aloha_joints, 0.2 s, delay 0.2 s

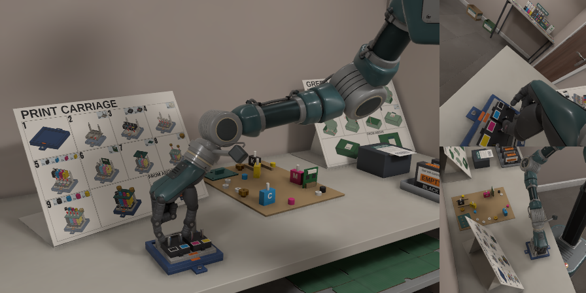R joints 28 29 -59 89 45 -44 -10, 478 11 55, 1 2 -100, 56 83 2, 20, tips 15 23 124, 15 71 125, 6 44 68, -10 41 60, -22 39 54. Torso joints 912. Base. Camera 53 692 445, 42 -87 -26, -90 -44 1
[0.491, 0.508, -1.038, 1.562, 0.791, -0.774, -0.170, 0.20, 0.015, 0.023, 0.124, 0.015, 0.071, 0.125, 0.006, 0.044, 0.068, -0.010, 0.041, 0.060, -0.022, 0.039, 0.054, 0.912, 0.000, 0.000, 0.000]

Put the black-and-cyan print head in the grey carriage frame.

[0.497, 0.510, -1.038, 1.576, 0.793, -0.793, -0.164, 0.24, 0.015, 0.019, 0.124, 0.015, 0.070, 0.125, 0.006, 0.044, 0.073, -0.010, 0.040, 0.067, -0.020, 0.039, 0.064, 0.912, 0.000, 0.000, 0.000]
